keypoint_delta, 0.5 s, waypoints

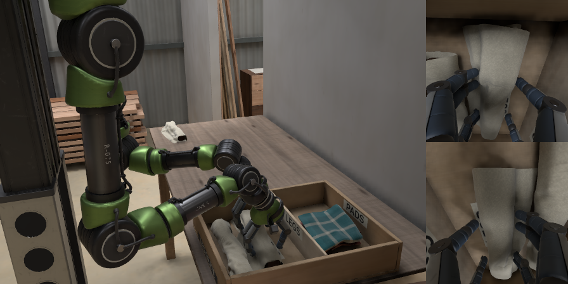R 117 650 910, -2 99 10, -98 0 -19, 63, tips 0 -41 146, 12 39 147, -12 39 147. L 97 649 1020, 2 99 -10, 98 0 19, 63, tips 0 41 146, 12 -39 146, -12 -39 147. Base. Camera 685, -2 35 94, 100 4 0

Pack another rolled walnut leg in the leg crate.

R500504500494499499506499501t500503500i500496500m500496500 L500504500495499499507499501t500496500i500504500m500504500 B500500500
